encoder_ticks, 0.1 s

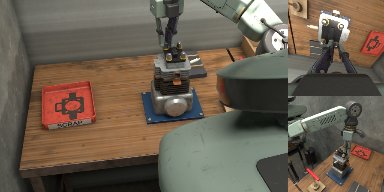R joints 45 121 -78 75 -62 108 32, 750 -8 248, 0 0 -100, -11 99 0, 13. Torso joints 605. Base. Camera -133 288 846, 73 -19 -66, -26 -97 -2
2562,3425,1166,2902,1347,3278,2410,13,605,0,0,2048

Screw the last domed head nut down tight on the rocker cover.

2563,3428,1160,2901,1350,3273,2729,8,606,0,0,2048
